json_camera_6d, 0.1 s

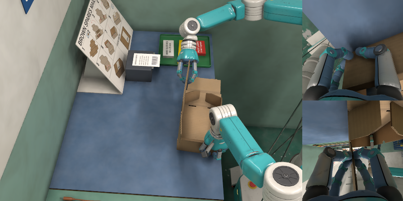R 138 -71 1265, -6 99 -11, 60 -5 -80, 3, tips 0 -8 116, 8 0 117, 0 9 117, -9 0 118. L 223 186 1172, 1 64 77, -99 13 -10, 22, tips 0 17 118, 7 0 115, 0 -18 119, -12 0 117. Base. Camera 1821, 0 -64 -77
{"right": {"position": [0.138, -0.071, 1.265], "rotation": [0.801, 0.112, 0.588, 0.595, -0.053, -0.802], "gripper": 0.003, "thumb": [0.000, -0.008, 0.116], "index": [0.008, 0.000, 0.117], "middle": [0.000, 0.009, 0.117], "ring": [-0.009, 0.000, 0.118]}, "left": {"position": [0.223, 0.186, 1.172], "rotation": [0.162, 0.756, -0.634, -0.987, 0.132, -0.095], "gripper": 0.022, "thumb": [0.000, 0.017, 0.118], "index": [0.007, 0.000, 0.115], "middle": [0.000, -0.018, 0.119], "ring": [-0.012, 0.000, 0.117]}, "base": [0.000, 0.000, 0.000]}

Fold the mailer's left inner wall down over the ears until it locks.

{"right": {"position": [0.138, -0.069, 1.264], "rotation": [0.802, 0.110, 0.588, 0.595, -0.056, -0.802], "gripper": 0.000, "thumb": [0.000, 0.004, 0.108], "index": [-0.013, 0.000, 0.100], "middle": [0.000, -0.013, 0.100], "ring": [0.015, 0.000, 0.100]}, "left": {"position": [0.225, 0.184, 1.172], "rotation": [0.158, 0.759, -0.631, -0.987, 0.128, -0.093], "gripper": 0.003, "thumb": [0.000, 0.000, 0.109], "index": [-0.012, 0.000, 0.103], "middle": [0.000, 0.011, 0.101], "ring": [0.011, 0.000, 0.102]}, "base": [0.000, 0.000, 0.000]}
